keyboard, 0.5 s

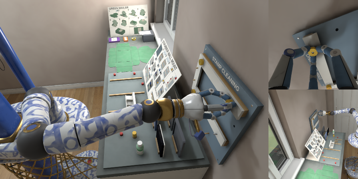R 279 406 364, 100 0 8, -6 64 76, 19, tips 0 -17 146, 14 9 146, -15 9 146. Base. Camera 801, -3 67 74, 100 4 0

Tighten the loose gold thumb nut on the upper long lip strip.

> k27 l3 z3 thumb 0 -26 14 index 28 17 20 middle -26 22 20
